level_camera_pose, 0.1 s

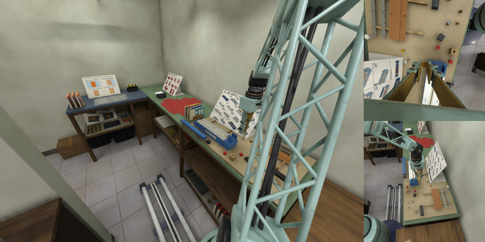R 416 490 672, 2 100 0, -85 1 -53, 17. Base. Camera 648, 0 53 85, 100 0 0
R604622418502600500415501447017 B500500500

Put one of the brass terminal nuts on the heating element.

R590621421500600500415500447009
